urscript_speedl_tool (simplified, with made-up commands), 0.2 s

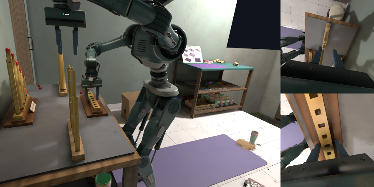R -253 401 991, 1 100 0, -91 1 -41, 49. L -227 80 592, 0 100 1, -92 1 -40, 34. Base. Camera 456, 3 33 94, 100 -8 0

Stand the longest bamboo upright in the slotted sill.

right: speedl(in_tool([0.000, 0.001, -0.009, 0.00, 0.00, 0.00]), a=5)
right: rq_move(142)
left: speedl(in_tool([0.017, -0.016, 0.075, 0.00, 0.00, 0.00]), a=5)
left: rq_move(177)
set_base([0.000, 0.000, 0.00])
